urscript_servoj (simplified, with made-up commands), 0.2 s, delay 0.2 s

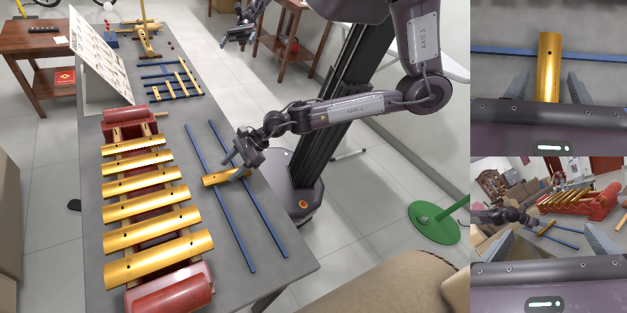R joints -27 67 -24 111 -10 44 -133, 335 -144 951, 34 94 -7, 88 -34 -33, 110. L joints -31 29 -10 102 10 -36 -142, 386 335 747, 59 18 -79, 29 -96 0, 59. Torso joints 811. Base. Camera 485 819 1345, -15 -66 -73, -99 10 11
right: servoj([-0.4677, 1.1649, -0.4129, 1.9325, -0.1785, 0.7605, -2.3220])
right: rq_move(0)
left: servoj([-0.5479, 0.4988, -0.1697, 1.7763, 0.1697, -0.6214, -2.4722])
left: rq_move(117)
set_torso([0.811])
set_base([0.000, 0.000, 0.0000])

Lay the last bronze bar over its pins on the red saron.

right: servoj([-0.4682, 1.1645, -0.4135, 1.9320, -0.1783, 0.7615, -2.3228])
left: servoj([-0.4983, 0.4827, -0.2016, 1.6790, 0.1759, -0.5690, -2.4728])
set_base([0.000, 0.000, -0.0002])
